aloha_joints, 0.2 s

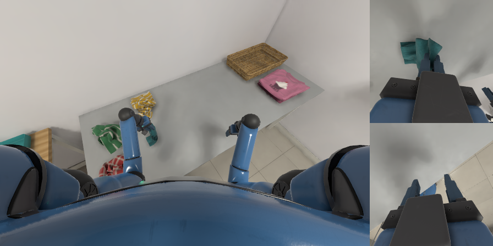R joints 16 -3 122 3 -109 -14, 424 -301 919, 18 0 -98, 0 -100 0, 60. L joints 12 4 108 21 -107 19, 473 224 898, 14 -31 -94, 39 -85 35, 12. Torso joints 717. Base. Head 0 60. Camera 97 0 1626, 50 0 -87, 0 -100 0
[0.214, 0.068, 1.891, 0.360, -1.862, 0.338, 0.13, 0.271, -0.045, 2.123, 0.047, -1.906, -0.249, 0.64, 0.717, 0.000, 0.000, 0.000, 0.002, 1.048]

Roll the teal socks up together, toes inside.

[0.230, 0.060, 1.879, 0.387, -1.839, 0.333, 0.08, 0.270, -0.045, 2.123, 0.047, -1.906, -0.249, 0.64, 0.717, 0.000, 0.000, 0.000, 0.003, 1.048]
